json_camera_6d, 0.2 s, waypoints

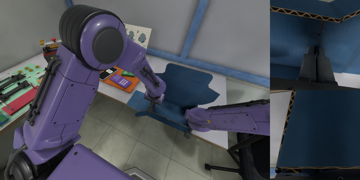R 321 144 611, 36 16 92, -88 -26 39, 40. L 112 80 668, 12 47 88, -88 -36 31, 7. Base. Camera 575, 0 -67 -75
{"right": {"position": [0.321, 0.144, 0.611], "rotation": [-0.299, 0.953, -0.050, -0.882, -0.256, 0.395], "gripper": 0.040}, "left": {"position": [0.112, 0.080, 0.668], "rotation": [-0.459, 0.808, -0.370, -0.881, -0.359, 0.310], "gripper": 0.007}, "base": [0.000, 0.000, 0.000]}

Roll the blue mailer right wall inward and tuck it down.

{"right": {"position": [0.330, 0.154, 0.624], "rotation": [-0.248, 0.968, -0.026, -0.856, -0.207, 0.473], "gripper": 0.040}, "left": {"position": [0.114, 0.079, 0.670], "rotation": [-0.459, 0.804, -0.378, -0.881, -0.356, 0.312], "gripper": 0.006}, "base": [0.000, 0.000, 0.000]}
